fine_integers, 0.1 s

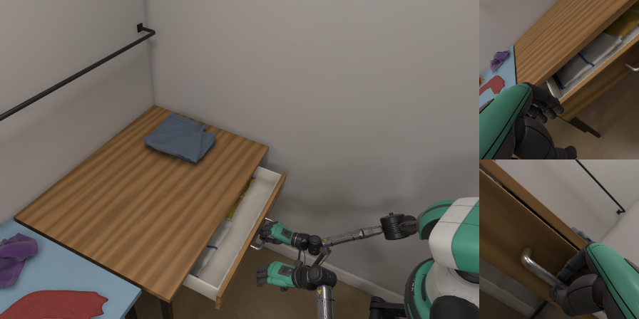R 627 -163 747, 65 -4 -76, 76 1 65, 0, tips 15 41 123, 17 50 123, 5 50 122, -12 49 120, -28 53 109. L 507 106 930, 9 -1 -100, -99 10 -9, 50, tips 15 -14 125, 21 -79 125, 4 -79 126, -13 -79 122, -27 -82 109. Base. Camera 466 682 1952, 25 -69 -67, -91 -41 9
62724,-16300,74675,17984,17957,6237,0,1495,4117,12310,1725,5032,12326,467,4953,12229,-1224,4879,12020,-2754,5334,10876,50684,10556,92950,-20593,22878,-1062,4978,1512,-1447,12461,2114,-7928,12543,419,-7921,12561,-1283,-7942,12179,-2722,-8193,10905,0,0,0

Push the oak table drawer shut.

65455,-16613,75240,18007,17883,6244,0,1927,7144,10722,1936,3709,11690,477,4765,12124,-1224,4709,12020,-2738,5224,10840,50743,10558,92910,-20599,22885,-1055,5005,1502,-1458,12461,2127,-7971,12543,423,-7905,12557,-1270,-7988,12210,-2714,-8198,10902,0,-1,-1
